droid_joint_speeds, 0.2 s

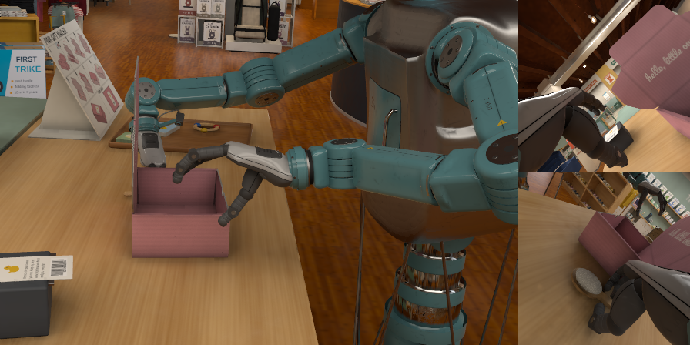R joints 66 19 -48 49 84 -82 -83, 579 -151 776, 0 0 -100, -13 99 0, 16, tips 17 25 107, 17 68 107, 7 43 74. L joints 34 74 -55 138 -29 -57 95, 506 274 933, 70 -4 -71, -71 3 -71, 85, tips 15 3 125, 21 -97 125, 4 -97 126. Torso joints 246. Base. Camera 585 1303 1310, -15 -94 -31, -99 14 6

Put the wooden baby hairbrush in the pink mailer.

[0.00, -0.01, 0.00, -0.02, 0.00, 0.00, -0.01, 0.85, 0.000, 0.009, 0.001, 0.004, -0.007, 0.003, 0.000, 0.000, 0.000, 0.00, 0.00, 0.00, 0.00, 0.00, 0.00, 0.00, 0.11, 0.000, 0.000, 0.000, 0.000, 0.000, 0.000, 0.000, 0.000, 0.000, 0.000, 0.000, 0.000, 0.00]
